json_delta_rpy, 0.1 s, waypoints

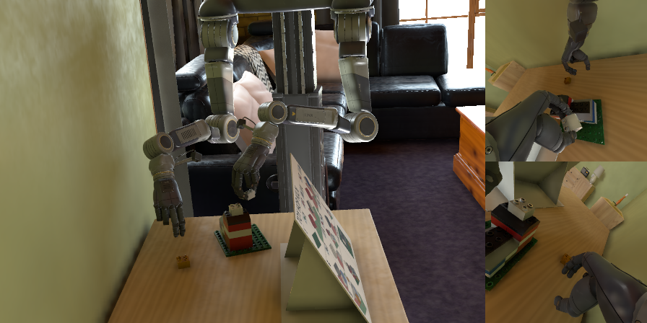R 539 -250 65, 0 0 -100, 89 45 0, 44, tips 15 17 124, 24 76 125, 7 77 125, -10 40 67, -22 39 60. L 426 -71 128, 0 1 -100, -87 50 1, 25, tips 15 -25 124, 24 -66 125, 6 -65 125, -10 -40 58, -21 -40 52. Base. Camera 2005 337 777, -92 -24 -32, -23 97 -8

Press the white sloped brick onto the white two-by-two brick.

{"right": {"position": {"x": 0.1, "y": 0.0, "z": -0.2}, "thumb": {"thumb_x": 0.0, "thumb_y": 0.3, "thumb_z": 0.0}, "index": {"index_x": 0.5, "index_y": -0.7, "index_z": 0.0}, "middle": {"middle_x": 0.2, "middle_y": -0.5, "middle_z": -0.1}, "ring": {"ring_x": -0.1, "ring_y": 0.3, "ring_z": 0.3}, "little": {"little_x": 0.2, "little_y": 0.0, "little_z": 0.1}}, "left": {"position": {"x": 40.1, "y": -12.4, "z": 37.3}, "rotation": {"roll": -0.4, "pitch": 0.4, "yaw": -16.5}, "grip": 0.11, "thumb": {"thumb_x": 2.9, "thumb_y": -33.5, "thumb_z": -13.0}, "index": {"index_x": -2.2, "index_y": 16.2, "index_z": -5.9}, "middle": {"middle_x": -0.6, "middle_y": 18.0, "middle_z": -8.0}, "ring": {"ring_x": -0.3, "ring_y": -0.1, "ring_z": -0.4}, "little": {"little_x": 0.5, "little_y": -0.1, "little_z": 0.0}}, "base": {"forward": -0.1, "left": 0.3, "turn_left": 0.0}}
